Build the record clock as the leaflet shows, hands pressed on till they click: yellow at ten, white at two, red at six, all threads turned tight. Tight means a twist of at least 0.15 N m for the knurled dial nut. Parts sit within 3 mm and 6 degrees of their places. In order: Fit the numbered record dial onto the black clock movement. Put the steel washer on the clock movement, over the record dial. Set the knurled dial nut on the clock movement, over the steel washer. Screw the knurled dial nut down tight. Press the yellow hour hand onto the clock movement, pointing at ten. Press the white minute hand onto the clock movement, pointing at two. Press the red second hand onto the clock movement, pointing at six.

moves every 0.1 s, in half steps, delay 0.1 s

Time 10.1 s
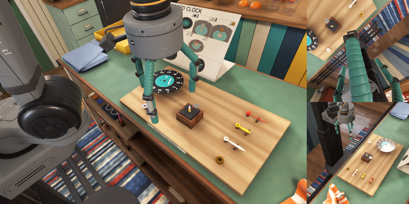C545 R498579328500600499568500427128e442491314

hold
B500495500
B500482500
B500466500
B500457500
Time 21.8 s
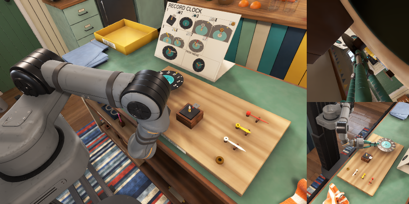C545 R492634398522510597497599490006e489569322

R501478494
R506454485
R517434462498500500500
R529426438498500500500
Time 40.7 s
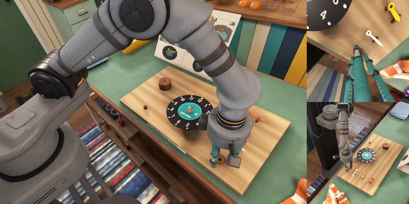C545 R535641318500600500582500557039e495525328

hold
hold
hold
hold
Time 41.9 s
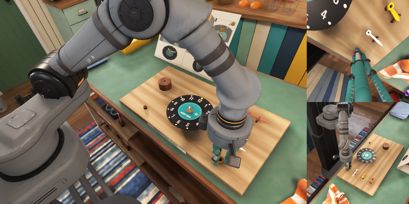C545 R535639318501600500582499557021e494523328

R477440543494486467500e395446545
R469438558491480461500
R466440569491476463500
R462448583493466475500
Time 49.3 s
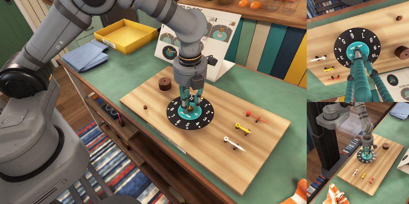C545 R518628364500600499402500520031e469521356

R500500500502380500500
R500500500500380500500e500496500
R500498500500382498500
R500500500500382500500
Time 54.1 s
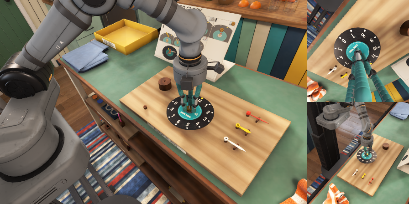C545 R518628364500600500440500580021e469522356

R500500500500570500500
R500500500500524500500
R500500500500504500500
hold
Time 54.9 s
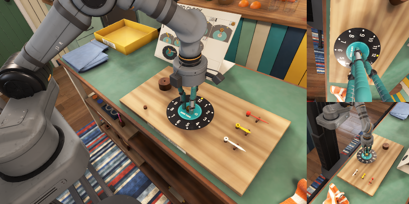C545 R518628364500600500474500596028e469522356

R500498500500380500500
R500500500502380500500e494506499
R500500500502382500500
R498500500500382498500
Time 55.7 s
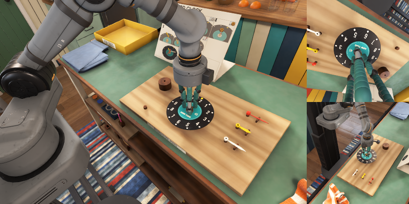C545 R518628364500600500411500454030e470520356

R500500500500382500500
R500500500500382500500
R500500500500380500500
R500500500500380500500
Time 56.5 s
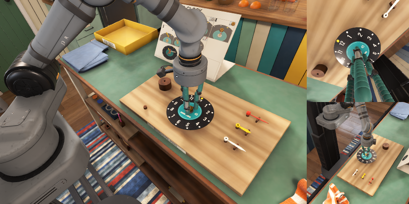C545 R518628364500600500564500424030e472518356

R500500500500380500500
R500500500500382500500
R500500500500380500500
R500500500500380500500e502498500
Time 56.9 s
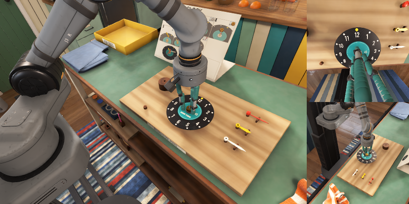C545 R518628364500600500600500503030e473516356

R500502500500380500500
R500500500500380498500
R500500500500390500500
R500500500500430500500
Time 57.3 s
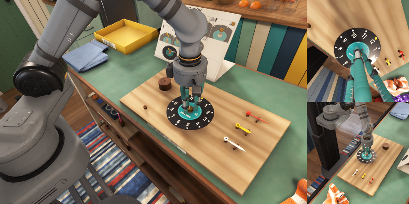C545 R518628364500600500560500580031e474515356

hold
hold
hold
R500500500500550500469
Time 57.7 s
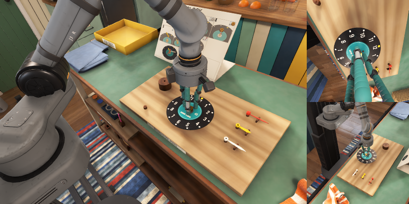C545 R518628364500600500533500595031e475514356

R500500500500600500500
R500500500500618500500
R500500500500618500500e490510501
R500500498500620502500
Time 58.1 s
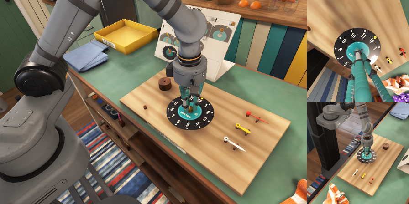C545 R518628364500600500580500561023e474515356

R500500498500620502500
R500500500500620500500
R500500500500620500500
R498500500500620500500
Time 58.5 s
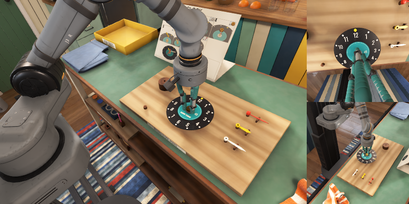C545 R518628364500600500597500476022e473516356

R500500500500620500500e494510501
R500500500500618500500
R500500500502618500500
R498500500502620500500
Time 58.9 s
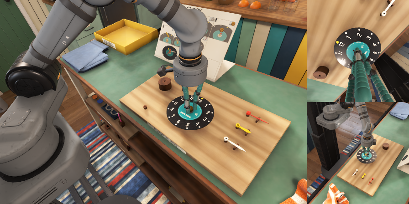C545 R518628364500600499541499409021e472518356

R498500500500620500500
R500500502500620500500e490512501
R500500502500620500500
R500500500502620500500
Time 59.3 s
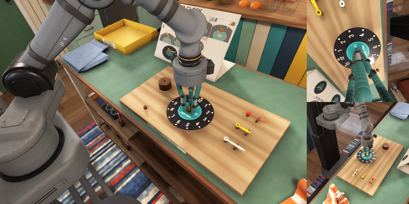C545 R518628364500600500454500411021e470520356

R500500500502620500500
R500500500500618500500
R500500502500618500500
R500500502500620500500
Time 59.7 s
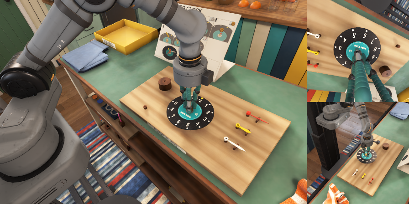C545 R518628364500600500402500480021e470521356

R500500500500620500500
R500500500500618500500
R500500500500620500500
R500500500500620500500
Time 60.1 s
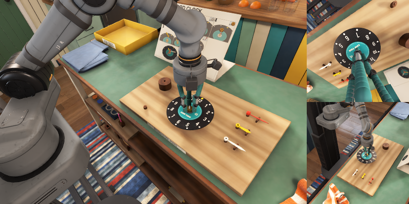C545 R518628364500600500423500564021e469522356

R500500500500610500500
R500500500500570500500
R500500500500526500500
hold
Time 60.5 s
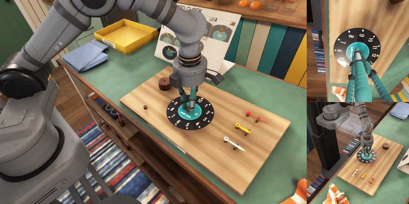C545 R518628364500600500487500599021e468522356

hold
R500500500500450500510
R500500500500400500509
R500500500500382500500
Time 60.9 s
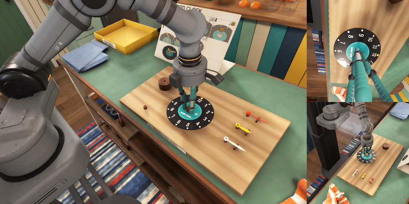C545 R518628364500600500475500597023e469522356

R500498500500380500500
R500498500500380500500
R500500500500380500500
R500500500502382500500e494510499
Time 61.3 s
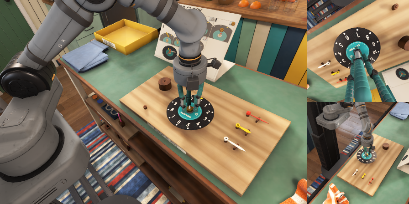C545 R518628364500600500409500541030e470520356

R500500500502380500500
R498500500500380498500
R502500500500380498500
R502502500500382500500
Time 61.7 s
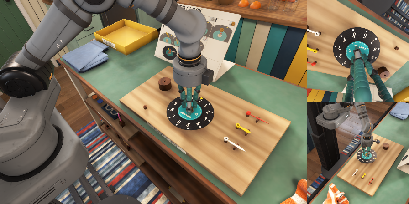C545 R518628364500600500411500454031e470520356

R500500500500382500500
R498500500500380500500e500500500
R500500500500380500500
R500500498500382500500
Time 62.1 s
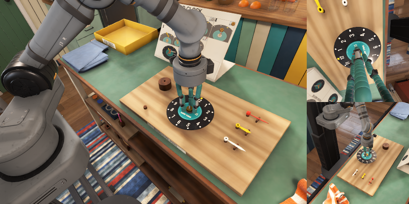C545 R518628364500600500481500402030e470519356

R502500498500380500500
R500500500500380500500
R498500500500380500500
R500500500500382498500
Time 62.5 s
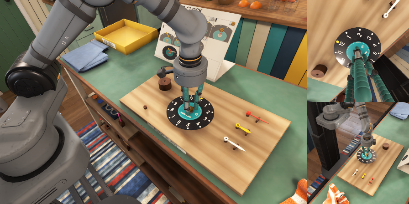C545 R518628364500600500565500424031e472518356

R500500500500382500500
R500500500500380500500
R502500500500380500500e502498500
R500500500500382500500
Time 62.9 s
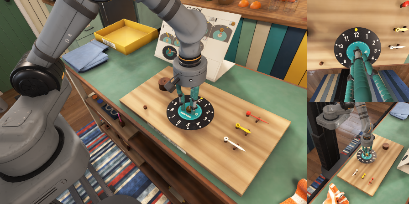C545 R518628364500600500600500503031e473516356

R498500500500382500500
R500500500500380498500
R502500500500388498500
R500500500500430500500
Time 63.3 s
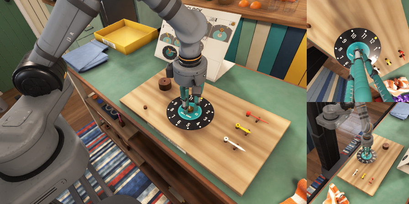C545 R518628364500600500560500580030e474515356

hold
R500500500500496500500
hold
hold
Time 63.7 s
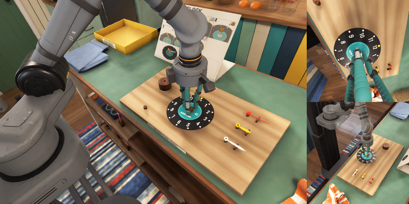C545 R518628364500600500532500595031e475514356

R500500500500552500469
R500500500500600500500
R500500500500618500500e488512501
R500500500500620502500
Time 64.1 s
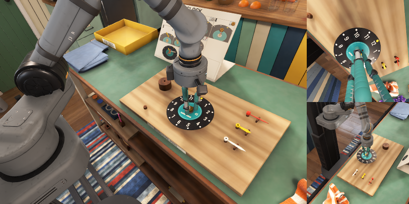C545 R518628364500600500564500577025e474514356

R498500500500620502500
R498500500500620500500
R498500500500620500500
R500500500500620500500
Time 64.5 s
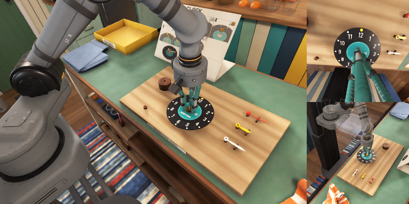C545 R518628364500600500600500498022e473516356

R500500500500620502500
R500500500502618502500e492512497
R500500500502618500500
R500500500500620500500
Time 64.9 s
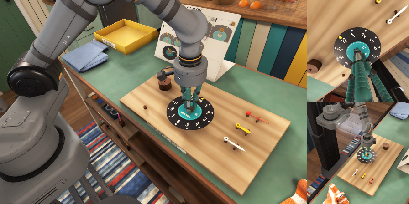C545 R518628364499600500561500421021e472518356

R500500502500620500500
R500500500500620500500
R500500500500620500500
R500500500500620500500
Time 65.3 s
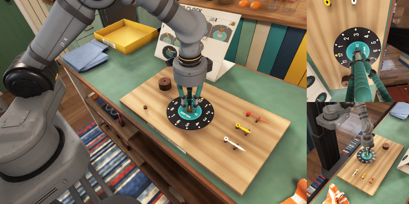C545 R518628364500600500476500403021e471519356

R500500500500620500500
R500500500500620500500
R500500500500620500500
R500500500500618500500
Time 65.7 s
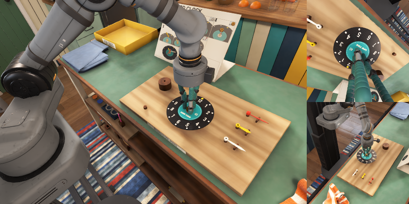C545 R518628364500600500409500459021e470520356

R500500500500620500500
R500500500500620500500
R500500500500620500500
R500500500500620500500
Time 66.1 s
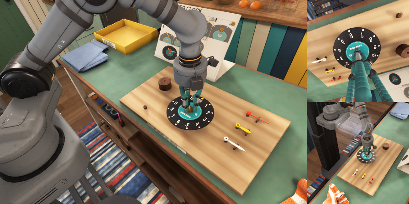C545 R518628364500600500411500546021e470521356

R498500500500618500500
R498500500500610500500
R498500500500570500500
R498500500500526502500
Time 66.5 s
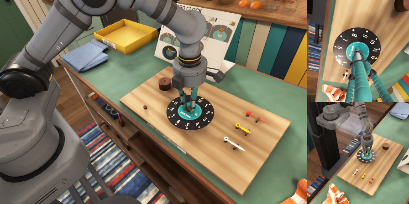C545 R518628364500600500478500597021e469522356

hold
R500500500500500500500
hold
hold
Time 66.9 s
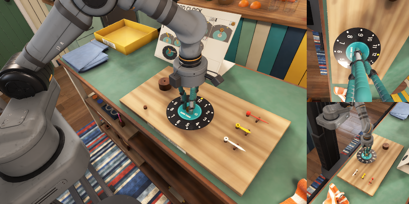C545 R518629364500600500489500599021e469522356

R500500500500450500510
R500500500500400500509
R500500500500382500500
R500500500500380500500
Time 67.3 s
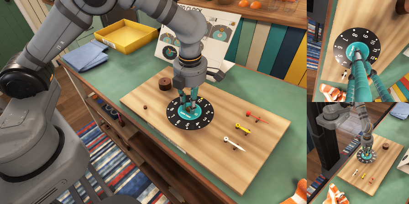C545 R518629364500600500454500589026e469521356

R500500500500380500500
R502500500500382498500
R500500500502380500500e492512499
R498500500500380500500
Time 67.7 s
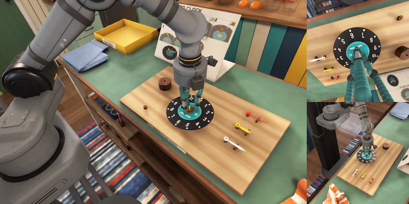C545 R518629364500600500402500520030e471520356

R498500500500380498500
R502500500500380500500
R502500500500382500500
R502500500500382500500e502498500
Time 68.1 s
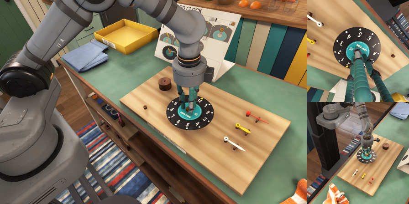C545 R518628364500600500424500435030e470520356

R498500500500380500500
R500498500500380500500
R502500500500380500500
R500502498500380500500
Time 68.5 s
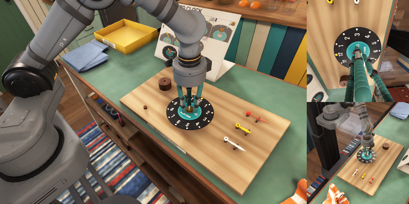C545 R518628364500600500503500400030e471519356

R500500498500382500500
R500498500500382500500
R500500500500380500500e504496500
R500502500500380500500
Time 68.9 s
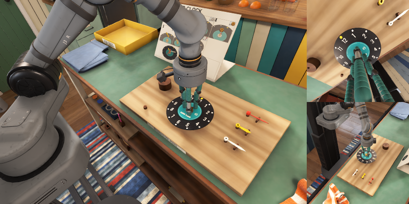C545 R518628364500600500580500440031e472517356

R498500500500382500500
R500500500500382500500
R502500500500380500500
R500500500500380500500e502498500
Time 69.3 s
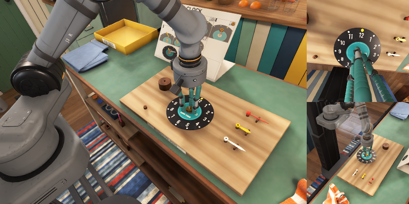C545 R518628364500600500597500525030e474516356

R500500500500380498500
R498500500500388498500
R500500500500430500500
R502500500500476500500
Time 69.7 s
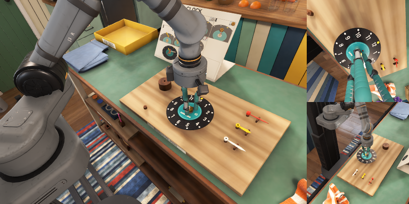C545 R518628364500600500543500590030e474515356

R500500500
hold
hold
hold
